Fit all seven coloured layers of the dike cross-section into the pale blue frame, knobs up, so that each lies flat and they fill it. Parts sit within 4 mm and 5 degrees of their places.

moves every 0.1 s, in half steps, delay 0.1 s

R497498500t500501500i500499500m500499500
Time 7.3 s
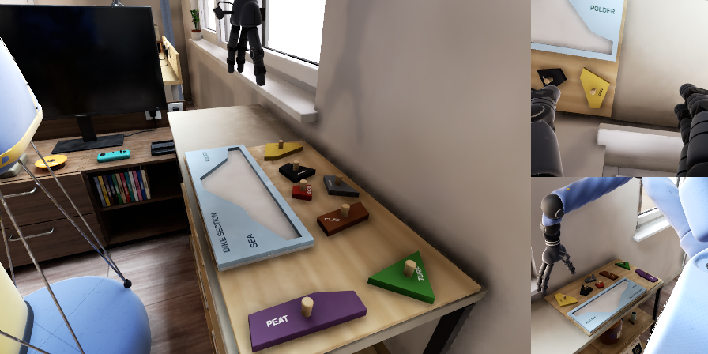C530 R488537458500600500456500590152t500408677i515590678m485590678e492418355

R500498497500498500500t500509500i500491500m500491500
R506498492500492500500t500512500i500488500m500488500
R519496479500484500500t500511499i500489499m500489499
R535496464500474500500t500508499i500490499m500490499
R546502452500466500500t500506500i500489500m500489500
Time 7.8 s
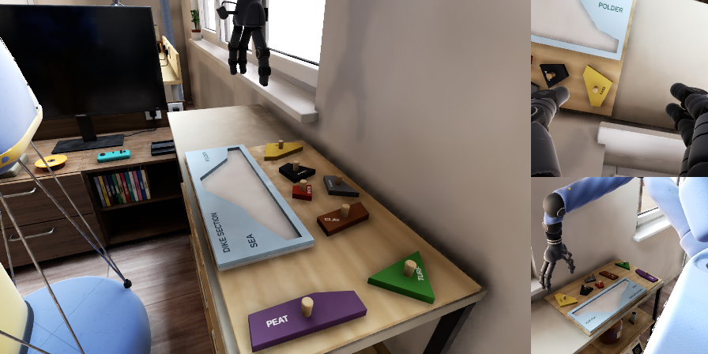C530 R491537455500600500449500586132t500422677i515576678m485576678e493418352

R551508448500462500500t500506500i500488500m500488500e502500455
R552516450499460498500t500506500i500488500m500488500
R553524448499460498500t500507500i500488500m500488500
R552532447499462498500t500508500i500488500m500488500
R554534446502462499500t500509500i500488500m500488500e507516461
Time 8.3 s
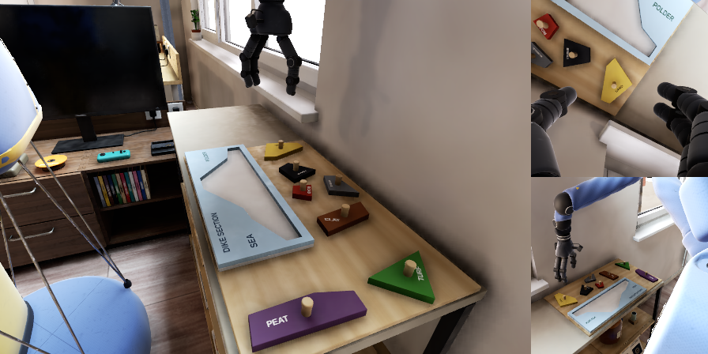C530 R505542441499600500422500563104t500432677i515558678m485558678e493418340

R552534447502462499500t500509500i500488500m500488500
R552532447499462498500t500509500i500488500m500488500e511526460
R551534448499460498500t500510500i500488500m500488500e520548455
R552534447499460498500t500510500i500488500m500488500e519548456
R554536446499462498500t500511500i500488500m500488500
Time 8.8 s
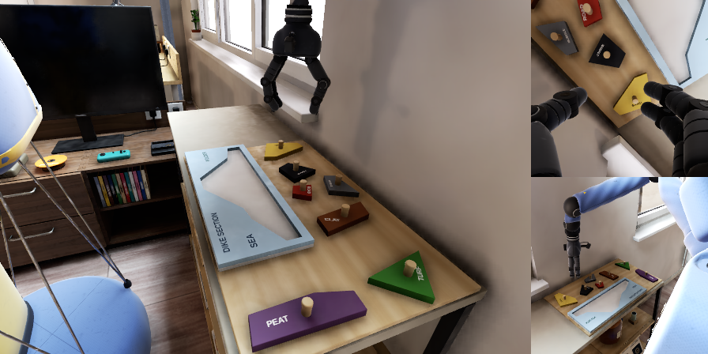C530 R520552426499600500405499531071t500447677i515540678m485540678e496425329

R551532448500462497500t500512500i500488500m500488500e514544457
R551532448502460499500t500512500i500489500m500489500e516552456
R551534445500460500500t500512500i500495500m500495500
R552536447499462498500t500512500i500496500m500496500
R552534447499462498500t500513500e509542467
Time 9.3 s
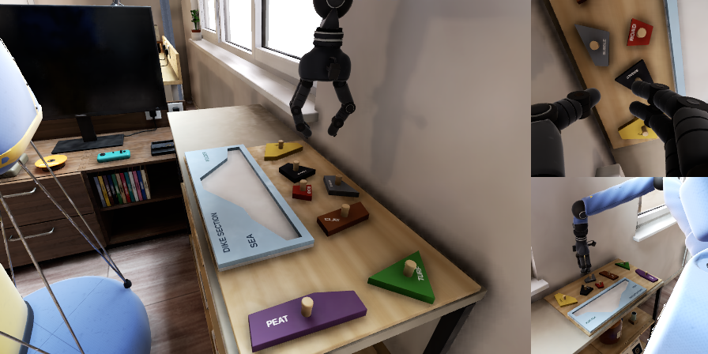C530 R534562412499600500400499495038t500465677i515525678m485525678e498435318

R549534449499462498500t500503499i500495499m500495499e511548466
R549534449500464497500t500511496i500489497m500489497
R539528463500470497500t500505499i500498499m500498499
R524518475499480498500t500512497i500494498m500494498e505526488
R510510490t500498502i500506502m500506502e506526492
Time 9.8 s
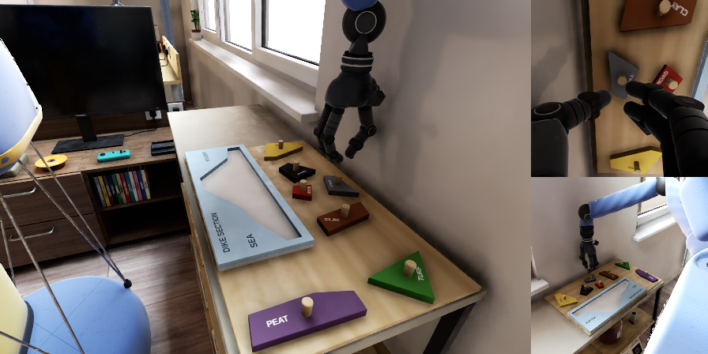C530 R546571399500600500406500465017t500479675i515518676m485518676e500443311

R502504496500498500500i500505502m500505502
hold
hold
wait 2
R496494501
R494492502
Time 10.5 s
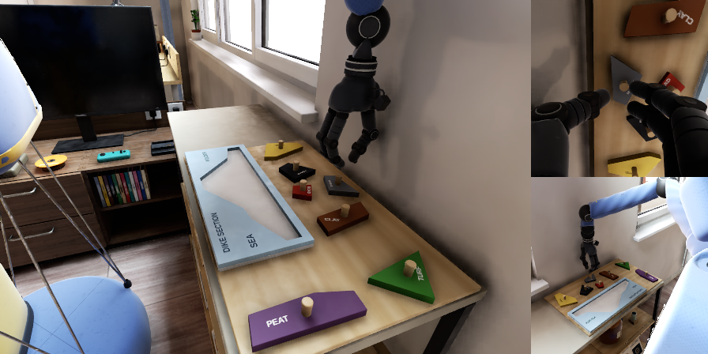C530 R547572398500600500407500463023t500476676i515522678m485522678e500446309

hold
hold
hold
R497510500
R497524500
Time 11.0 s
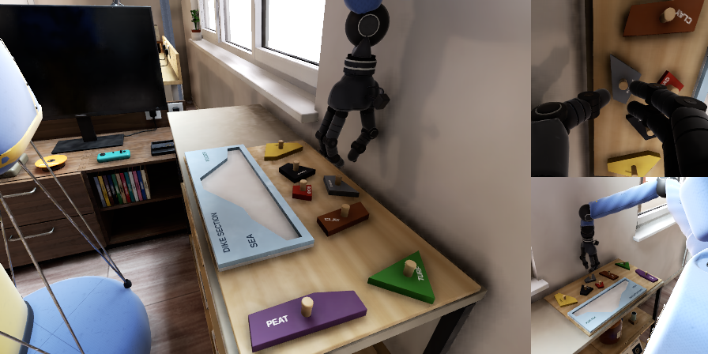C530 R547572399500600500407500463023t500476676i515522678m485522678e500445309

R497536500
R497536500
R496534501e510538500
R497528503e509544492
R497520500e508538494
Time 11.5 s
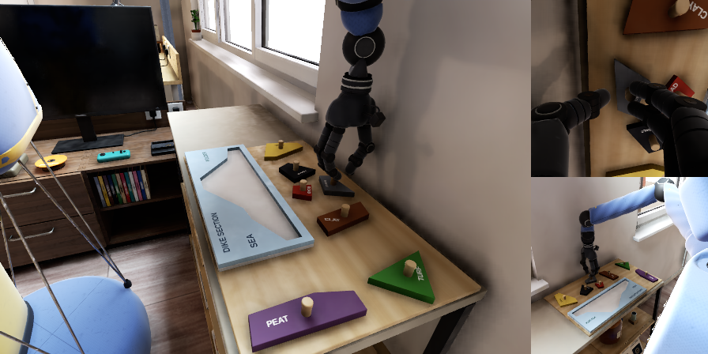C530 R547581399499600500407499463023t500476676i515522678m485522678e502451310

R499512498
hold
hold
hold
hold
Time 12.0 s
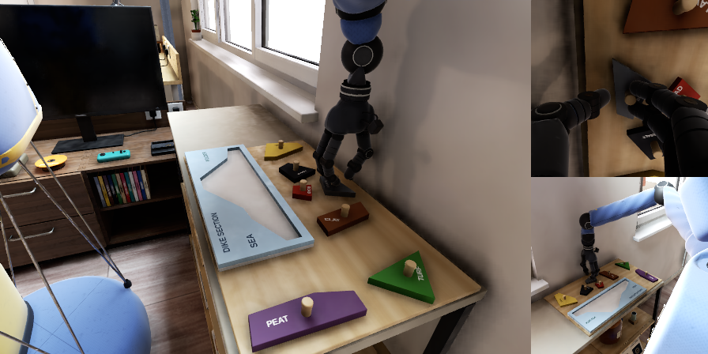C530 R547584398500600500407500463024t500476676i515523678m485523678e503456309

R494480499
R489462499
R487452500m500499499
R487456500
R491470502
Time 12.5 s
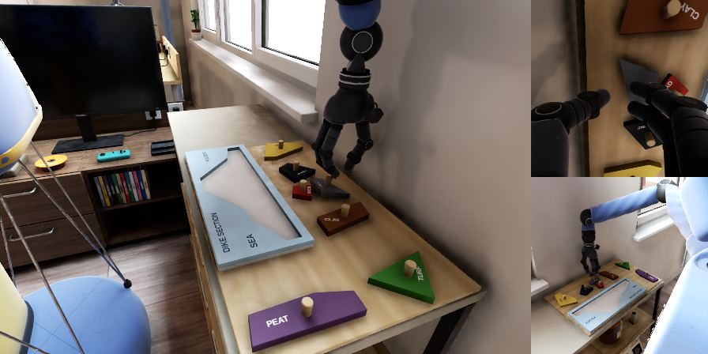C530 R545577398500600500407500463023t500476676i515522678m485522678e502453307

Rm500501500
Rm500501501
hold
R496498498
R486496493
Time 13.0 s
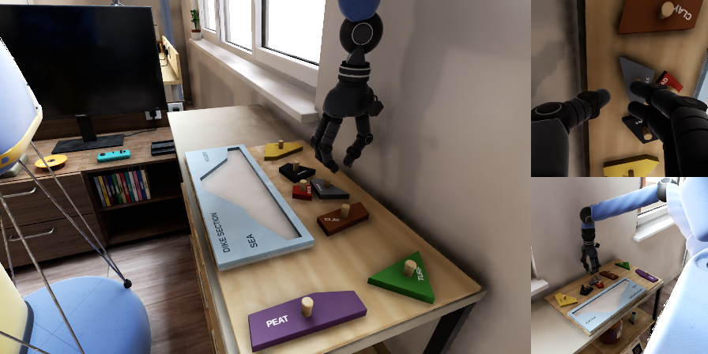C530 R544575398500600500407500463024t500476676i515522678m485523678e501451306

R479496487
R475498485
R475498485
R482498491499498498500
hold
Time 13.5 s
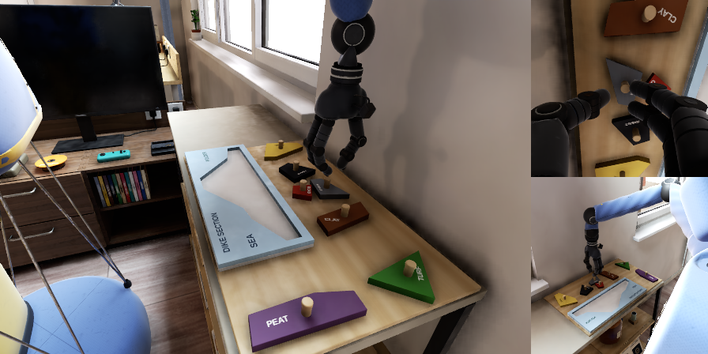C530 R539575395500600500407500463024t500476676i515522678m485523678e500452302

R498498501500500500500
hold
hold
R497496500
hold
R496496498
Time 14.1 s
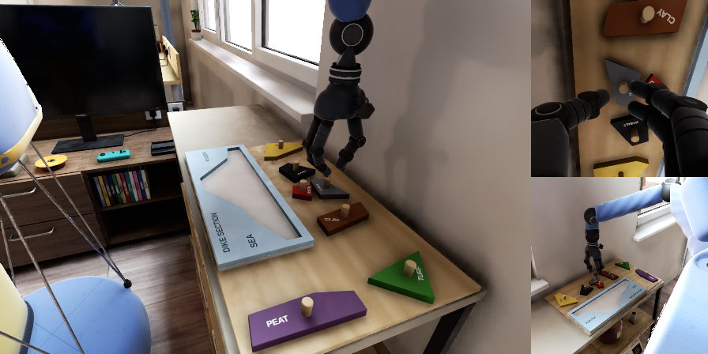C530 R539575395500600500407500463024t500476676i515522678m485523678e500452301

hold
hold
hold
R497512503e504504507
R497526503
R497532503
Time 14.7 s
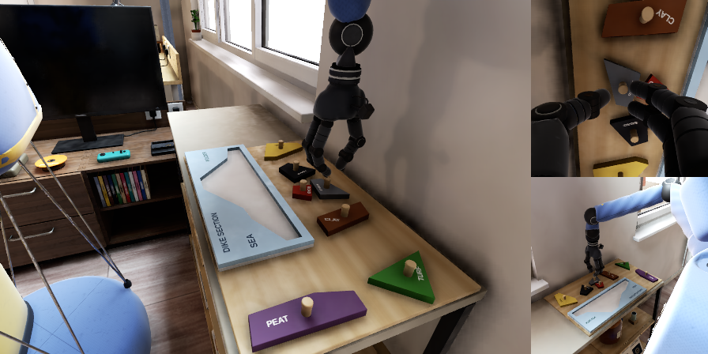C530 R539576394500600500407500463024t500476676i515522678m485523678e500452301

R498530501
R498522501
R498514501
hold
R497500500
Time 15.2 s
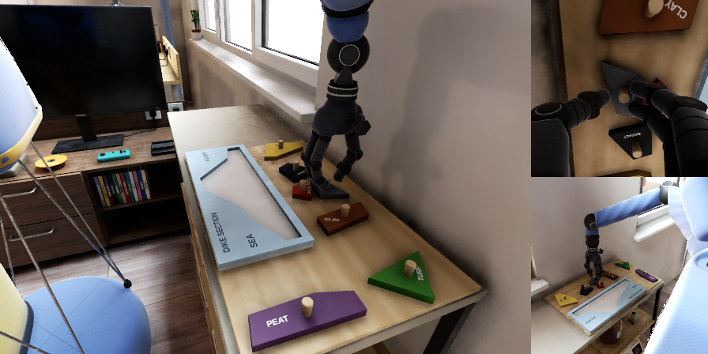C530 R539583395500600500407500463024t500476676i515522678m485523678e501455303

hold
hold
Rt500505500i500495500m500494500
hold
Rt500505500i500494500m500494500
Rt500505500i500494500m500494500
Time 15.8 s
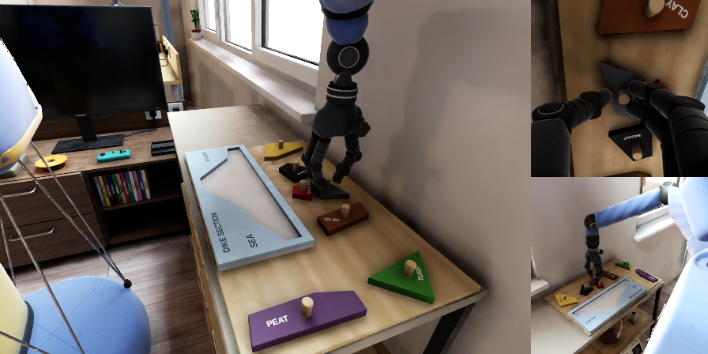C530 R539584394500600500407500463017t500480676i515519678m485519678e501456303

Rt500505500i500494500m500494500
Rt500505500i500494499m500494499
Rt500505500i500494499m500494499
Rt500501499i500498499m500498499
Rt500502499i500498499m500498499
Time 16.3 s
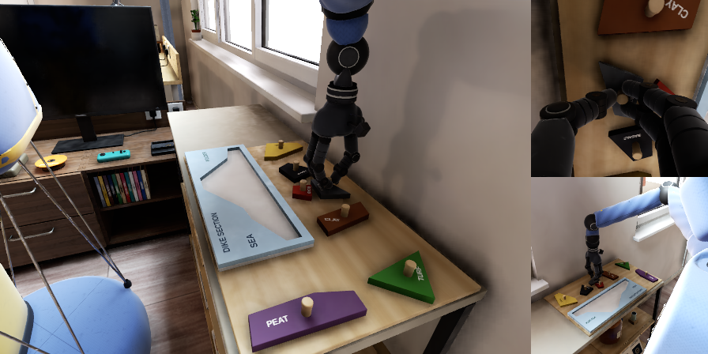C530 R539584394500600500407500463004t500486677i515512678m485512678e501456303

hold
R496488501t500503499i500497499m500497499
R496470501500504500500
R492452494500518500500
R485436484500538500500
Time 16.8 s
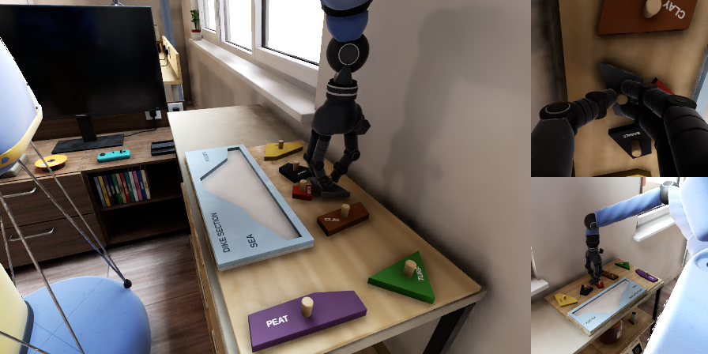C530 R539582394500600500407500464004t500485677i515512678m485511678e501455302

R474442472500562500500e483486460
R468466464500582500500e483500454
R463486461498594501500e486518452
R463496461498596501500e486522452
R463498458498598501500e485518453
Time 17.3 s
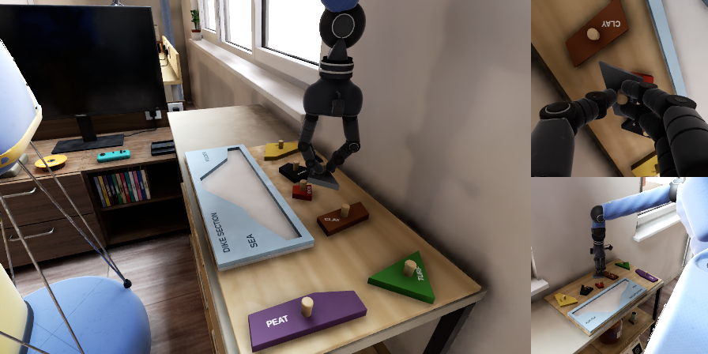C530 R532571387501600500402500522003t500485677i515512678m485511678e496453291

R461496459500598500500e482520450
R461496459500598500500e481522448
R463498458500598500500e481522451
R463496458498598501500e480520454
R461496459498598501500e479522452
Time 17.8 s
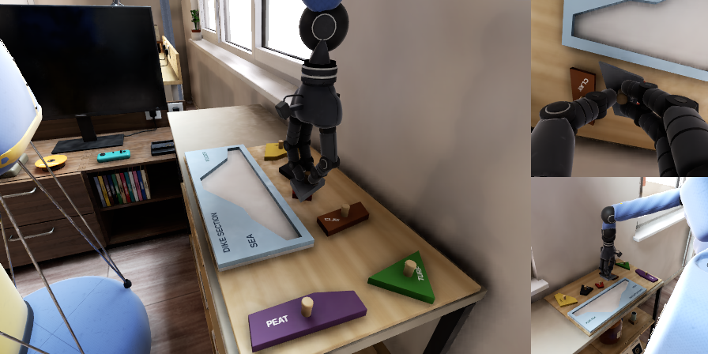C530 R523571376501600500456500590003t500485677i515512678m485511678e491458277

R461498459500598500500e476520452
R463498458500598500500e475516453
R463496458500598500500e473520452
R461496459501598502500e471520452
R465504464501588502500e473506460
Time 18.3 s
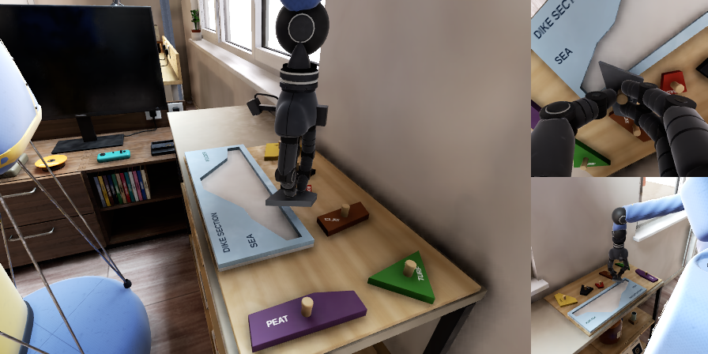C530 R513571365501600500543500590003t500485677i515512678m485511678e484462265

R472516469498574501500e480496472
R481524480498552501500e489504483
R490526490498526501500e497514490
R495522497500508500500e499514496
R497510500500502500500
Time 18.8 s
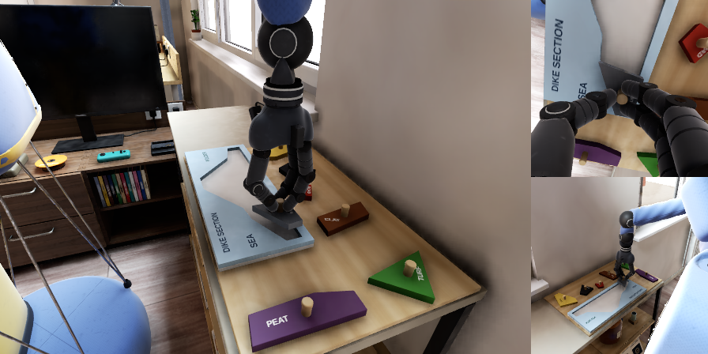C530 R507576358500600500585500553003t500485677i515512678m485511678e480463259

hold
hold
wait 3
R497498503
hold
hold
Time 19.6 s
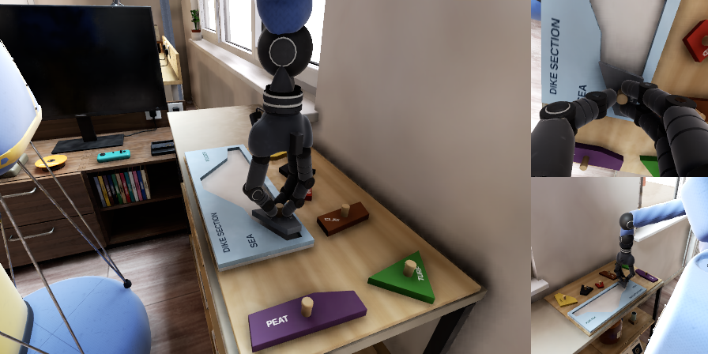C530 R507578358500600500586500552003t500485677i515512678m485511678e480464259

R498496501
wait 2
R495498504500502500500
R495502507
R494506505499502498500
R497508503
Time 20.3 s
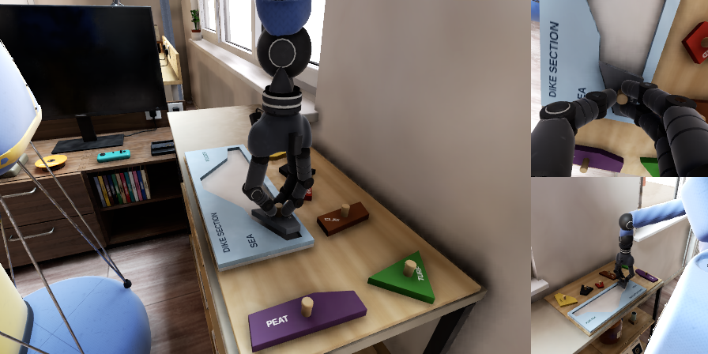C530 R507579359500600500586500551003t500485677i515512678m485511678e481464260

R497508500
R497508500
R499506498
R502504496502500499500
R504500492
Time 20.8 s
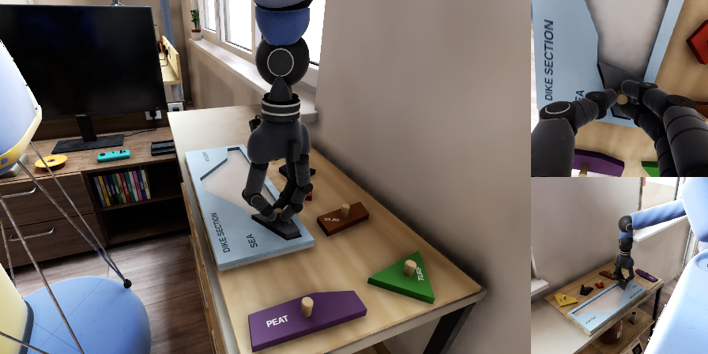C530 R507581359500600499586500551003t500485677i515511678m485511678e481465260

R504498492
R503498495
R502498496
hold
R499500498
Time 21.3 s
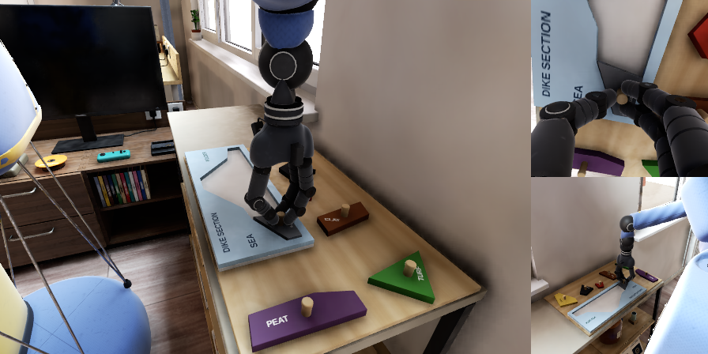C530 R508582357500600500586500551003t500485677i515511678m485511678e480466258

R498500501
hold
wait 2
Rt500502500i500499500m500499500
Rt500501500i500500501m500501500
Rt500499500i500502500m500502500
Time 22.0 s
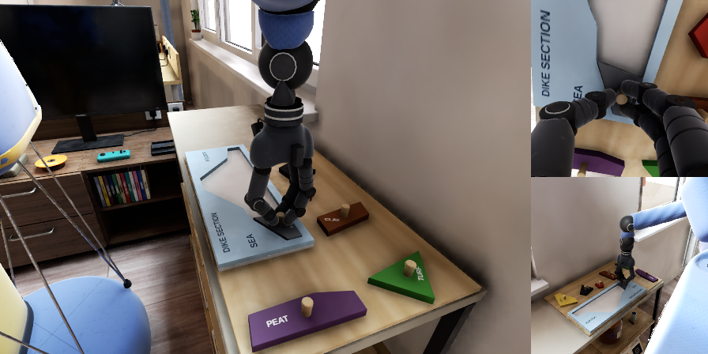C530 R508582357501600500586499551004t500485677i515511678m485510678e480466258

Rt500497500i500503500m500503500
Rt500496499i500504499m500504500
Rt500492499i500508500m500509500
Ri500508500m500509500
Rt500496500m500507500
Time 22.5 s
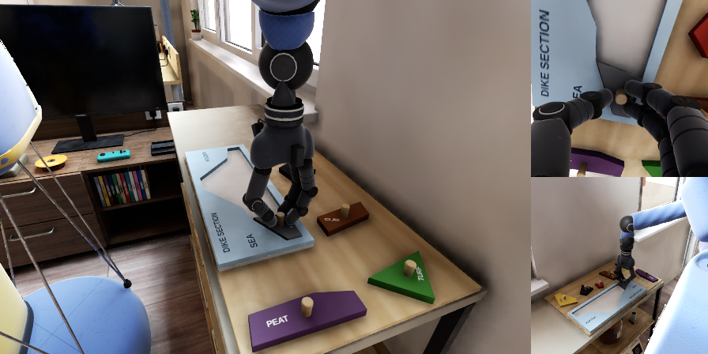C530 R508582357501600500586499551017t500478676i515518678m485517678e480466258

Ri500503500
hold
R497488500
R497472500
R499454493500502500500
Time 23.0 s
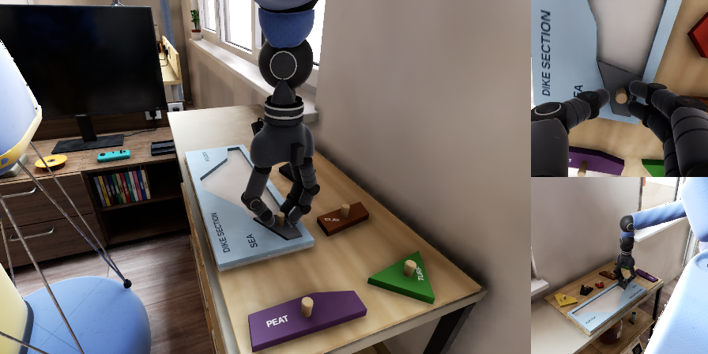C530 R508581357501600500586499551024t500476676i515522678m485522678e480466258

R501440479498506501500e478484474
R505448452498512501500e464494457
R511470419500522500500e445518433
R514492400500526500500e435536421
R514498406500524500500e441534434
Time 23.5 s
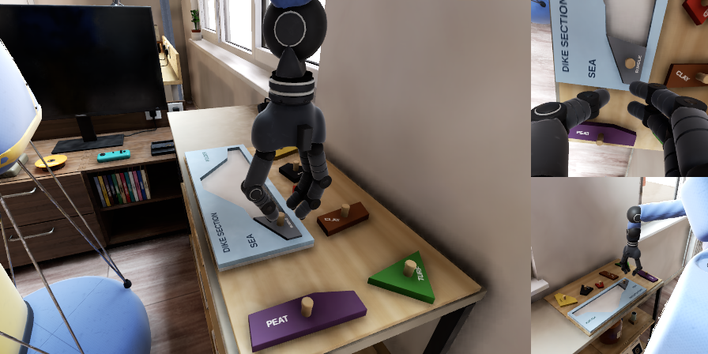C530 R510571344500600501592499540024t500476676i515522678m485522678e472465249

R512498417497522500500e450522448
R512498426497520500500e455510457
R511500431497518500500e457506460
R509502436497516500500e461506465
R508506437499516498500e461512468
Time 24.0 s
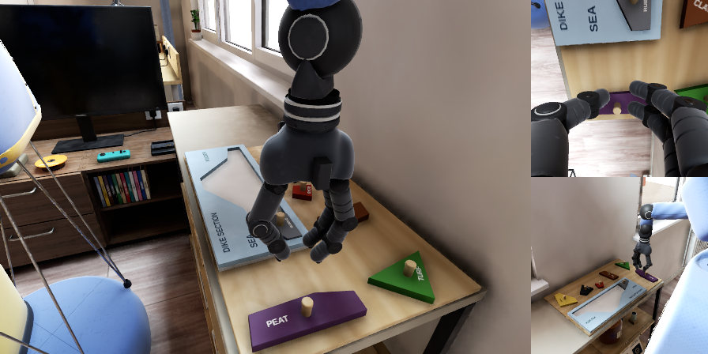C530 R513572323500600501597500523024t500476676i515522678m485522678e458470235

R507510445499514498500e466516471
R506518457499512498500e476520481
R503514475
hold
R497496500
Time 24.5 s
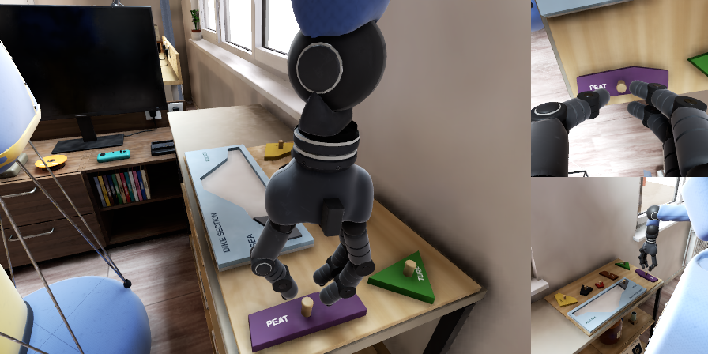C530 R515575312500600501599499513024t500476676i515522678m485522678e450474228

hold
hold
R496508501
R496522501
R496530501498500501500e503520497
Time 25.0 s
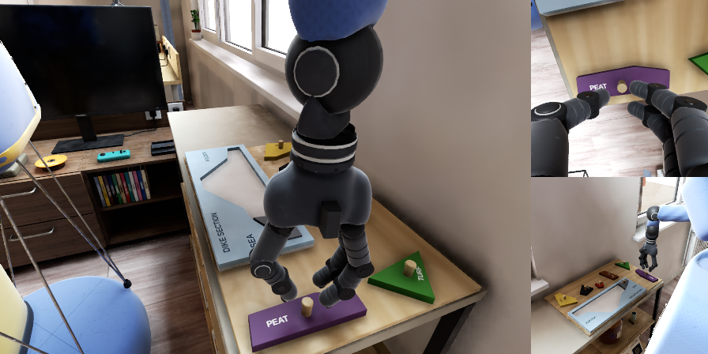C530 R515577312501600500599499513024t500476676i515522678m485522678e450474228

R497532500e504522502
R497530500e503520500
R498518501e499518496
R497506503
hold
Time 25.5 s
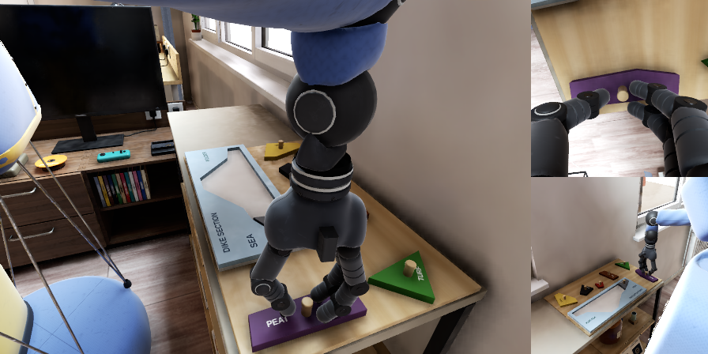C530 R515584311500600499599500513024t500476676i515522678m485522678e451478229

hold
hold
R497496503t500501500i500498500m500499500
Rt500505500i500495500m500496500
Ri500495500
Rt500505500i500495500m500496500
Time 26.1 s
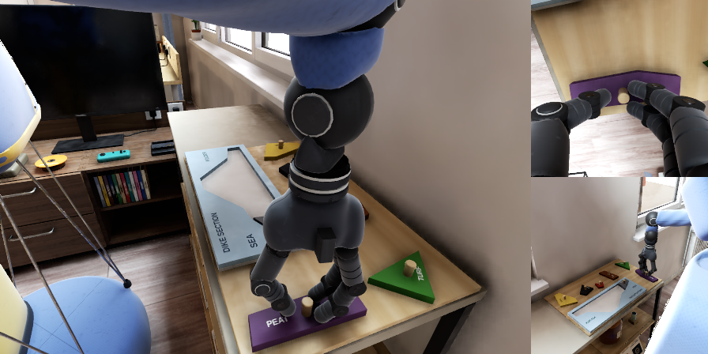C530 R514584312500600499599500513019t500478676i515519678m485520678e451478229

Rt500505500i500495500m500495500
Rt500505500i500495500
Rt500505500i500500499m500495500
Rt500505500i500501500m500495500
Rt500499500m500495500
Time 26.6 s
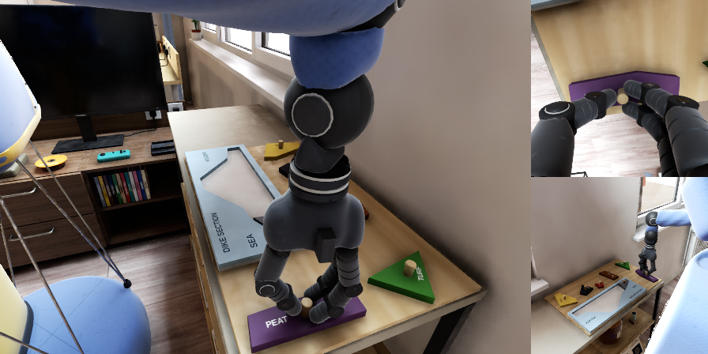C530 R514584312500600499599500513006t500486677i515515678m485514678e451478229

Rt500499500m500495500
Rm500495500
R497494503t500504499i500497499m500499499
R497480503t500505499m500500499
R496462508500496500500m500500499
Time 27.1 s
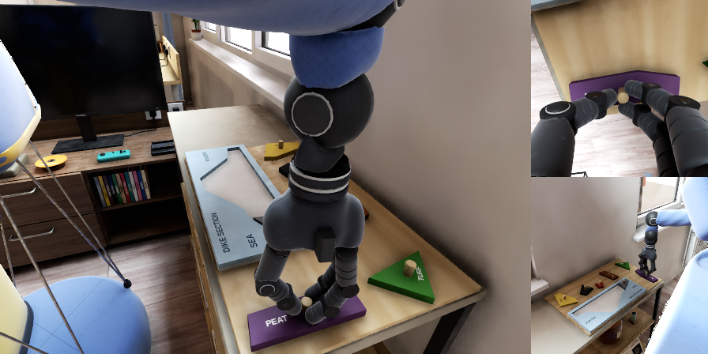C530 R514584312500600499599500513004t500486677i515516678m485509678e451478229

R490446529500488500500i500497499m500499499e507476505
R482438548500480500500m500498499e521452522
R479438572500472500500e534440535
R470454599498460501500i500496499e552434551
R464476620500450503500e568430574
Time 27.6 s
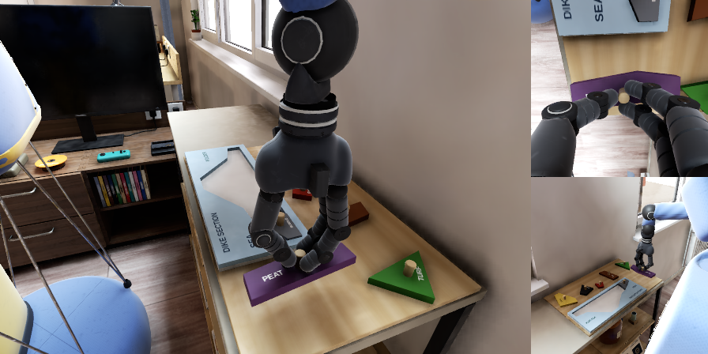C530 R511571324501600500595499530003t500487677i515516678m485510677e455469233

R462490630501446502500t500503499e571434584
R462496630501448502500e572444591
R460496628501448502500e570452595
R460498628503446500500e567456603
R462498630504446502500e563460609
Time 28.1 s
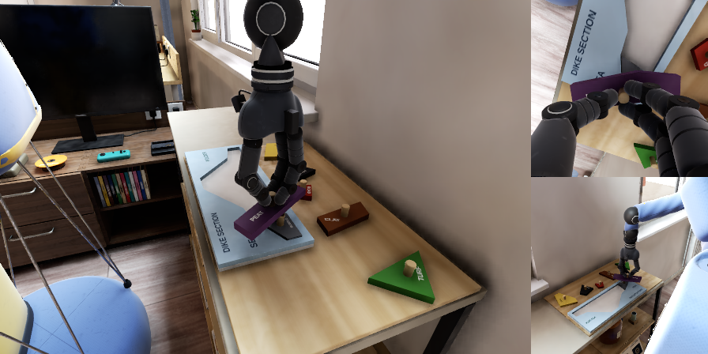C530 R502569357500600498571501570003t500487677i515515678m485510677e475451257

R460498631504448502500e559464617
R460498631503448500500e555470618
R460498628501446502500e550476622
R462498630501446502500e546480625
R462498630504448502500e536482626
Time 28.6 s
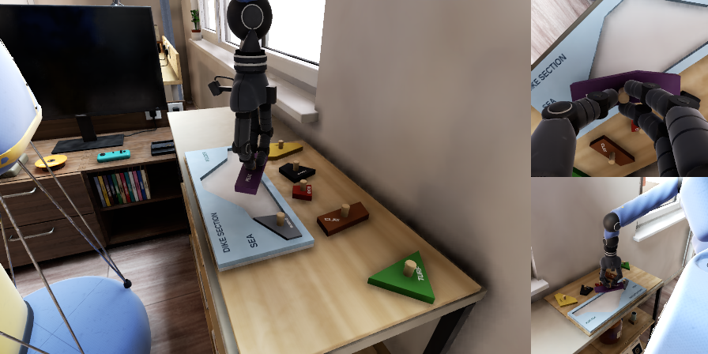C530 R493569390500600498530502595003t500487677i515515678m485510677e492439291

R460500628504448502500e530488628
R463508619503452500500e526498621
R470526602503458500500e523514607
R477540573503470500500e519524580
R488538539503484500500
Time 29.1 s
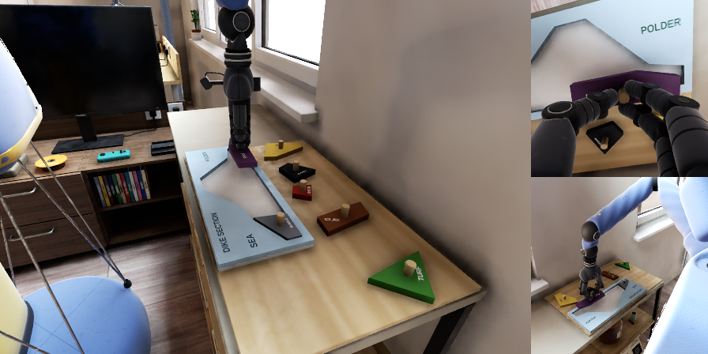C530 R485573420500600499488501599003t500487677i515515678m485510677e500436325

R495526512
R497510503
hold
hold
hold
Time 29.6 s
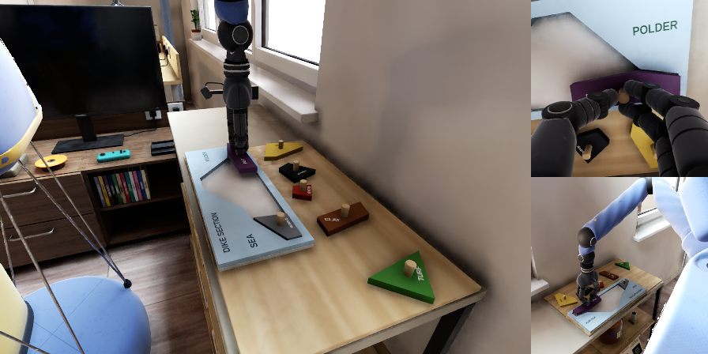C530 R484578423500600500484500599003t500487677i515515678m485510677e502439331

R500500500
R500502497500502500500
R499506498
R498508501
R498508501t500504498i500495498m500499500
